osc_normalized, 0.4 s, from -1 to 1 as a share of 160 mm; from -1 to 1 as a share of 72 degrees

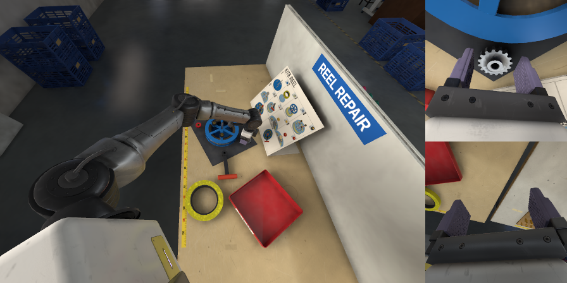R 400 -340 361, 0 0 -100, 0 -100 0, 94. L 613 275 38, 0 0 -100, 89 45 0, 64. Head 52 60. Camera 200 52 741, 30 39 -87, 79 -61 0

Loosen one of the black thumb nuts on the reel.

[0.000, 0.000, 0.000, 0.000, 0.000, 0.000, -1.00, -0.128, 0.241, 0.365, -0.005, 0.001, -0.326, -0.36, 0.000, 0.000]
